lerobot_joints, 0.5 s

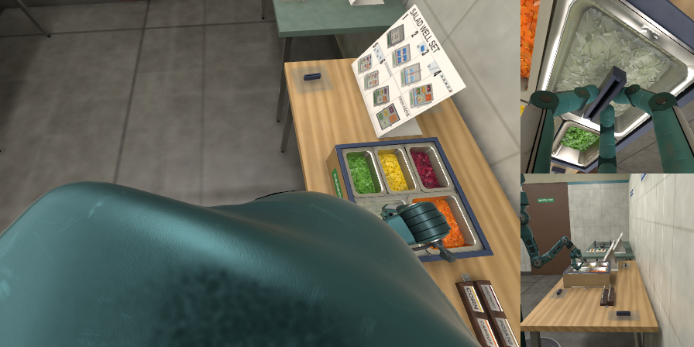R joints 41 8 126 -4 -92 -163, 375 -234 138, 14 7 -99, -56 83 -2, 16, tips 0 -20 151, 12 7 150, -13 7 150. Torso joints 710. Base. Camera 82 29 782, 35 20 -91, 49 -87 0
{"j1.pos": 40.5, "j2.pos": 7.7, "j3.pos": 125.6, "j4.pos": -3.7, "j5.pos": -91.5, "j6.pos": -162.7, "grip.pos": 11, "thumb_x.pos": 0.0, "thumb_y.pos": -20.2, "thumb_z.pos": 151.1, "index_x.pos": 12.5, "index_y.pos": 7.2, "index_z.pos": 149.8, "middle_x.pos": -12.8, "middle_y.pos": 7.4, "middle_z.pos": 149.7, "t1.pos": 710.2, "forward.pos": 0.0, "left.pos": 0.0, "turn_left.pos": 0.0}

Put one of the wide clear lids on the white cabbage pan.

{"j1.pos": 40.6, "j2.pos": 7.6, "j3.pos": 125.6, "j4.pos": -3.6, "j5.pos": -91.5, "j6.pos": -162.7, "grip.pos": 16, "thumb_x.pos": 0.0, "thumb_y.pos": -24.7, "thumb_z.pos": 150.7, "index_x.pos": 16.0, "index_y.pos": 9.5, "index_z.pos": 149.7, "middle_x.pos": -16.5, "middle_y.pos": 9.8, "middle_z.pos": 149.8, "t1.pos": 710.1, "forward.pos": 0.0, "left.pos": 0.0, "turn_left.pos": 0.0}
